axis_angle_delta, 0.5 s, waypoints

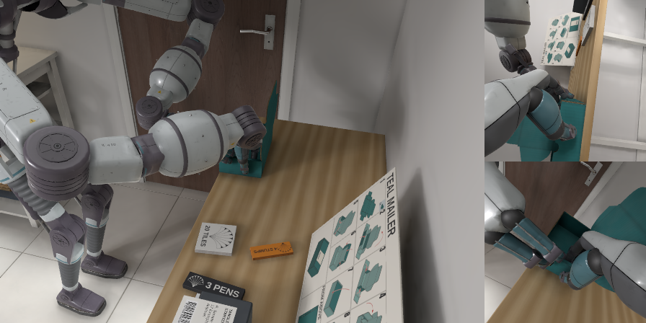R 715 23 836, 0 0 -100, -1 100 0, 6, tips 22 48 152, 30 74 154, 6 74 154. L 626 40 855, 66 42 -62, -70 64 -32, 73, tips 21 -12 153, 30 -104 155, 3 -106 154. Base. Camera 938 -922 1593, -19 77 -60, 97 25 2

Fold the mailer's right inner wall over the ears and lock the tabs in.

right position: 0.0 0.0 -0.1; rotation: -0.27 0.92 -0.26 0.2; gripper: 0.0; thumb: 0.2 0.8 -0.3; index: 0.0 -0.3 -0.1; middle: 0.0 -0.3 -0.1
left position: 0.1 0.2 -1.3; rotation: 0.30 0.95 0.03 1.2; gripper: 7.2; thumb: 0.0 0.0 0.0; index: 0.0 0.0 0.0; middle: 0.3 0.3 0.2
base: 0.0 0.0 0.0
